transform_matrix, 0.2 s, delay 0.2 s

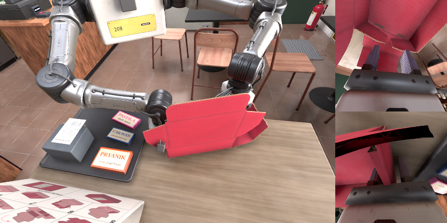R 535 20 894, 0 0 -100, -9 -100 0, 35. L 553 262 980, -2 -2 -100, -99 -14 2, 54. Camera 917 -17 1434, -68 10 -72, 23 97 -8
right matrix: 0.996 -0.087 0.000 0.535 -0.087 -0.996 0.005 0.020 0.000 -0.005 -1.000 0.894; gripper: 0.035
left matrix: 0.137 -0.990 -0.022 0.553 -0.991 -0.137 -0.015 0.262 0.012 0.024 -1.000 0.980; gripper: 0.054

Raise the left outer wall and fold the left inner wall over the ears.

right matrix: 0.996 -0.095 -0.005 0.536 -0.095 -0.995 -0.008 0.018 -0.004 0.008 -1.000 0.883
left matrix: 0.587 -0.808 -0.042 0.553 -0.809 -0.585 -0.061 0.284 0.024 0.070 -0.997 0.987; gripper: 0.012
